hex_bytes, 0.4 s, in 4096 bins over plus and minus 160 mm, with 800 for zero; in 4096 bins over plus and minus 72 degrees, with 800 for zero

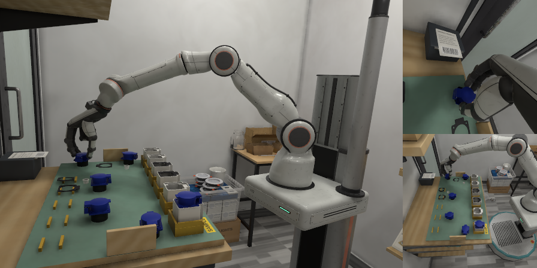R -450 310 1063, 0 100 0, -94 0 34, 42, tips 21 35 177, 33 99 178, 9 99 178, -14 57 94, -30 55 85. Base. Camera 380, 1 19 98, 100 -5 0

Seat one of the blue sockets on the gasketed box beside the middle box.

7FA7F87E9800800800D2180D8867DB7F57D87F68007CE7EB8038047DF7F48097DD800800800
